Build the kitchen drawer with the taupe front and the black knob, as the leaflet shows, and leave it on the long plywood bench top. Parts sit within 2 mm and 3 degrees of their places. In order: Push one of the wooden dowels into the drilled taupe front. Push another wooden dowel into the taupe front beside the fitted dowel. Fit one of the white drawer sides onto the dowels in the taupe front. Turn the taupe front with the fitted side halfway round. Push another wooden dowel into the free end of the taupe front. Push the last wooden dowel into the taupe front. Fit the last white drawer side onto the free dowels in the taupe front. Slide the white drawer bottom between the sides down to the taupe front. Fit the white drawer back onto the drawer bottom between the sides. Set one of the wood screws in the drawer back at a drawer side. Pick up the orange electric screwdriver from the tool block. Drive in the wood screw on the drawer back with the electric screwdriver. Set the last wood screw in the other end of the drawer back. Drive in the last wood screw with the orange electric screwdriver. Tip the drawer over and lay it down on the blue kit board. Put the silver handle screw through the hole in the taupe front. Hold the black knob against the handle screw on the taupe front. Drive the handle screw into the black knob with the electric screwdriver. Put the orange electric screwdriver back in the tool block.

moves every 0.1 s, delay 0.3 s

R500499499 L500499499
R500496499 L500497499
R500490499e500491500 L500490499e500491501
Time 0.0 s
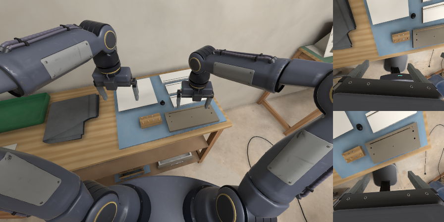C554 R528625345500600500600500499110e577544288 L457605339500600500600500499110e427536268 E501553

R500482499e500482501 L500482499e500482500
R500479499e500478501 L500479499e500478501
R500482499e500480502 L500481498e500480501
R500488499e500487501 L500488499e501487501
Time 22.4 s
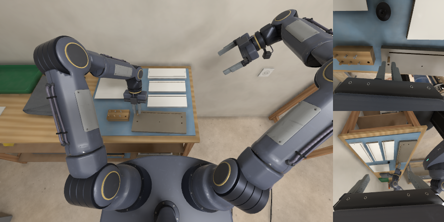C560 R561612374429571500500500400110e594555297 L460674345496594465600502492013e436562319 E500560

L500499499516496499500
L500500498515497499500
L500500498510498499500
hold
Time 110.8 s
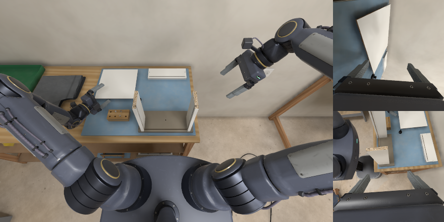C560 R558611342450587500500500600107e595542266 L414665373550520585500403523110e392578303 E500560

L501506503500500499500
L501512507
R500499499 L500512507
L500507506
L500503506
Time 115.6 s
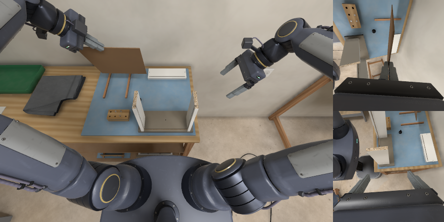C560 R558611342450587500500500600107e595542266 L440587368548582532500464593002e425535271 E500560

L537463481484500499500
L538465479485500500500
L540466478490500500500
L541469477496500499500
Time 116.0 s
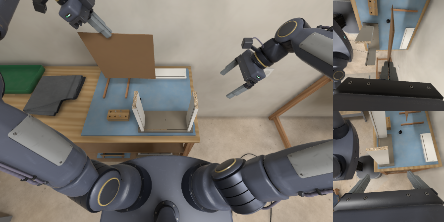C560 R558611342450587500500500600107e595542266 L455570361547587511500487599002e430535276 E500560

L541473474
L541477471
L540483467
L538490464
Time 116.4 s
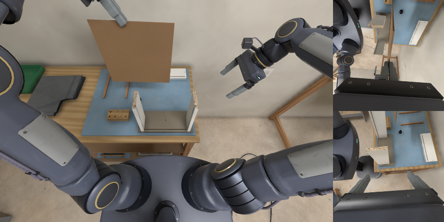C560 R558611342450587500500500600107e595542266 L472557352547588500499500600002e436534280 E500560

L531497461
L521503462
L511507467
L505509474
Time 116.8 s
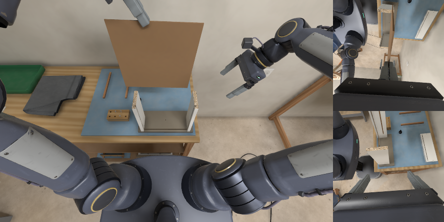C560 R558611342450587500500500600107e595542266 L490551338547588501499500600002e436532272 E500560

L501506485
hold
L499499499
hold
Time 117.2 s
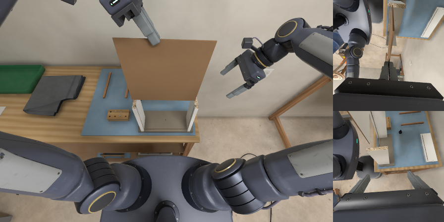C560 R558611342450587500500500600107e595542266 L495554325547588501499500600002e430532263 E500560

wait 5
L498499498
hold
hold
hold
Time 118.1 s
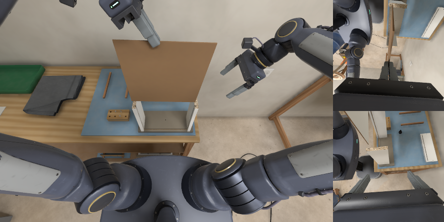C560 R558611342450587500500500600107e595542266 L494554325547588500500500600002e430532262 E500560

L501503498500500500500
L502508498500500501500
L502509497
L502509498500500501500
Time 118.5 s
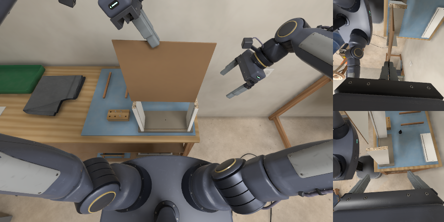C560 R558611342450587500500500600107e595542266 L494554325547588500500500600002e430532262 E500560

L501507498
L501506498
L502502498
L503500498
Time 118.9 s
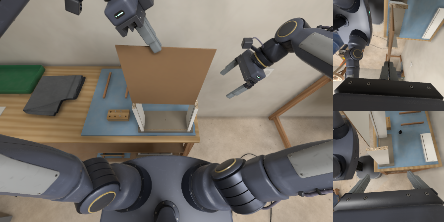C560 R558611342450587500500500600107e595542266 L495558324546589500499500600002e429532261 E500560

L503499497
L502499496
L501499495
L500499495
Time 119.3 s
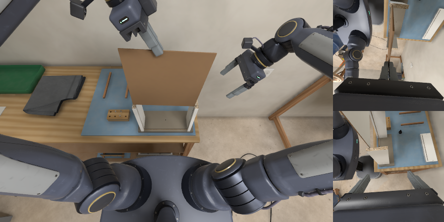C560 R558611342450587500500500600107e595542266 L496560324545589500499500600002e429532261 E500560

L501499495
L502499496
L503499498
L504499499
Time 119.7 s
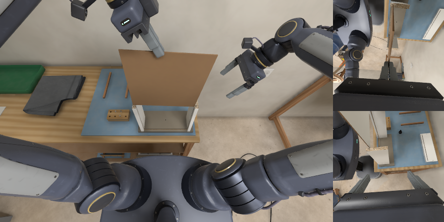C560 R558611342450587500500500600107e595542266 L497560323545589501499500600002e429532261 E500560

L504499500499500499500
hold
L499501500499500497500
L496502500500500496500
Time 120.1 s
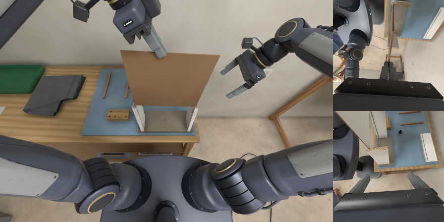C560 R558611342450587500500500600107e595542266 L498560323545589501499500600002e429532261 E500560

hold
hold
hold
hold
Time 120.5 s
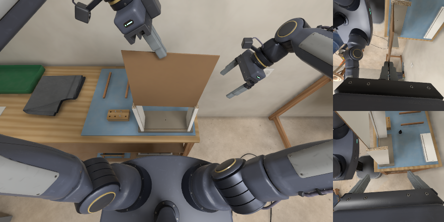C560 R558611342450587500500500600107e595542266 L498561323547588500499500600002e429532261 E500560

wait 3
L500500499500501499500
hold
L500500499
hold
hold
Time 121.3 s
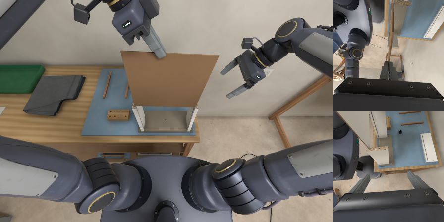C560 R558611342450587500500500600107e595542266 L498561323547588500500500600002e429532261 E500560

L500501499
L500502499
L500502498
L500502498
L501502499
